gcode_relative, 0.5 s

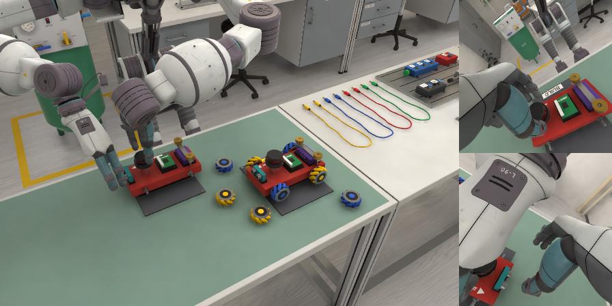R 610 -379 146, -2 9 -100, 100 1 -2, 86, tips 21 6 154, 33 113 155, 9 113 154. L 568 -274 139, 1 0 -100, 100 0 1, 55, tips 21 -19 153, 34 -94 155, 8 -95 154. Base. Camera 1368 -455 780, -67 38 -64, 50 86 -1

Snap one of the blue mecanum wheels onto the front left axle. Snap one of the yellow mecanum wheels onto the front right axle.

T1 G91 G1 X68.2 Y91.3 Z11.3 A7.4 B0.1 C9.8 S85.6
T1 M100 (thumb) -0.4 -12.0 0.1
T1 M100 (index) 0.0 2.8 0.0
T1 M100 (middle) 0.0 2.9 0.0
T2 G91 G1 X18.1 Y94.4 Z17.2 A-18.2 B-0.2 C15.6 S86.8
T2 M100 (thumb) -0.2 10.6 0.2
T2 M100 (index) 0.0 -13.0 -0.7
T2 M100 (middle) 0.1 -12.0 0.1
